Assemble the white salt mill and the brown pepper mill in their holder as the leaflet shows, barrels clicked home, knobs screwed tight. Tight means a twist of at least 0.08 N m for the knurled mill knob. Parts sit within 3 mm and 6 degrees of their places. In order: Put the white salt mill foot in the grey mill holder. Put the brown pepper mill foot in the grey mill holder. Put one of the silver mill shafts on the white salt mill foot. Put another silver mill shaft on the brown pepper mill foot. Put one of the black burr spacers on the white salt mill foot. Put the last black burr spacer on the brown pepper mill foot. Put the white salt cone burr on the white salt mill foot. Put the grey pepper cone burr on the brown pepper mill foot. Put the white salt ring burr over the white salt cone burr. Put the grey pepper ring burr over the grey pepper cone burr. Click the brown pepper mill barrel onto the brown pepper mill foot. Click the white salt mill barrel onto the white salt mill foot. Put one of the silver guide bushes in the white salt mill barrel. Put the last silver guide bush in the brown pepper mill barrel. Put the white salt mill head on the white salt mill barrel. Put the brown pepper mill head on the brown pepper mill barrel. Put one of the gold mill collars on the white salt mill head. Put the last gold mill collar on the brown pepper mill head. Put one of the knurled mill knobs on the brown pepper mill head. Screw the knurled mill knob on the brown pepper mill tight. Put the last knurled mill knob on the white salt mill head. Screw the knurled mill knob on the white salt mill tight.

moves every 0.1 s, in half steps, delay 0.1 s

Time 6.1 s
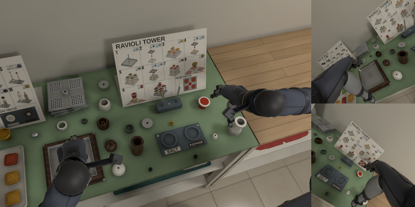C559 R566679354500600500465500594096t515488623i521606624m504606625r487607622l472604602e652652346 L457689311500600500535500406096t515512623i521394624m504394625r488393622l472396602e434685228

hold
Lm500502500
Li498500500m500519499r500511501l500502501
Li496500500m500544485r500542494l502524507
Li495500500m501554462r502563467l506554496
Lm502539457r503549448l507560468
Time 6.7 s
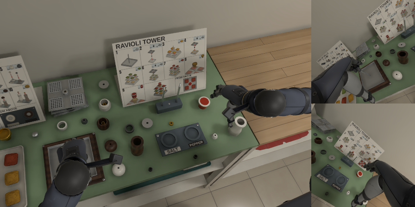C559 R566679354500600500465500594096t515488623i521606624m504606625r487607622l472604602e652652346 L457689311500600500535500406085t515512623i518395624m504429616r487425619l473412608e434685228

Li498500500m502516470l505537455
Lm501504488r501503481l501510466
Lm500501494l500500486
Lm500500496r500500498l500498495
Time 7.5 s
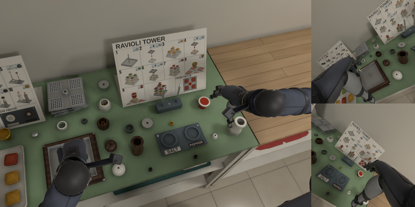C559 R566680353499600498465501594096t515488623i521606624m504606625r487607622l472604602e652652346 L457689311500600500535500406072t515512623i515394624m506456575r490460567l478461560e434685228

R481518474476506515500e506500498
R476518465468508518500e506502498
R474518456461512522500e504508499
R471518449454516522500e506512501
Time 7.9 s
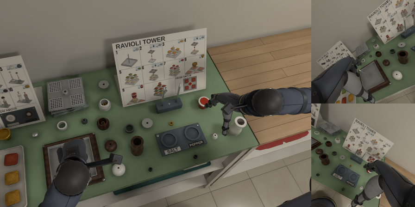C559 R561684346487597478469517594096t515488623i521606624m504606625r487607622l472604602e653652346 L457689311500600500535500406072t515512623i515394624m506456575r490460566l478461560e434685228

R466514443445520524500e507510499
R463504440436526526500e507506496
R462492438429532527500e512508495
R460480439421538526500e510514497
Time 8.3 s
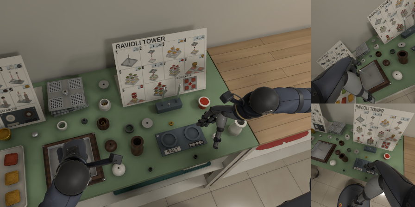C559 R552685332463575445478551583096t515488623i521606624m504606625r487607622l472604602e654654346 L457689311500600500535500406072t515512623i515394624m506456575r490460566l478461560e434685228

R458466446414544524500e510514497
R457450457406550521500e516508494
R458436475399556519500e519506492
R460424499392560516500e521508491
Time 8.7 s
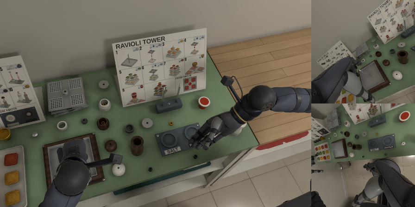C559 R542674321432522430488591540096t515488623i521606624m504606625r487607622l472604602e657656345 L457689311500600500535500406072t515512623i515394624m506456575r490460566l478461560e434685228

R465420524385562514500e522508489
R473418548380562511500e524506488
R480422573375562509500e521504488
R490430599371562510500e523506487
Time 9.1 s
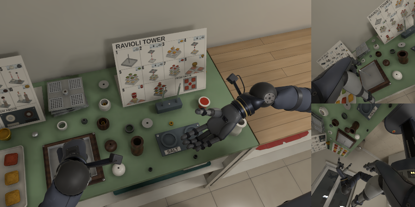C559 R534655329408470475481591463096t515488623i521606624m504606625r487607622l472604602e661657343 L457689311500600500535500406072t515512623i515394624m506456575r490460566l478461560e434685227

R504446616370562511500e524508485
R520466628368560513500e527504483
R532488634365558515500
R545510634366558517500
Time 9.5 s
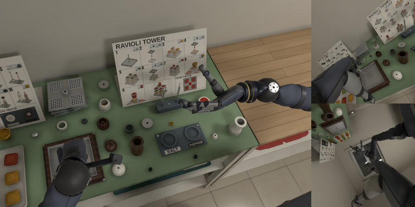C559 R536645357416476549446523419096t515488623i521606624m504606625r487607622l472604602e666658340 L457689311500600500535500406072t515512623i515394624m506456575r490460566l478461560e434685228

R554532626369556520500
R563548614374556523500
R570564598380556524500
R573574580385556524500e519502485
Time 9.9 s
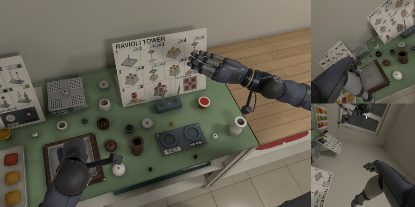C559 R549656384444532576422448464096t515488623i521606624m504606625r487607622l472604602e671659336 L457689311500600500535500406072t515512623i515394624m506456575r490460566l478461560e434685228

R575580563391556525500e519500485
R575580544399554526500e520504483
R571580527407554522500e519504485
R565576514417552519500e511498488
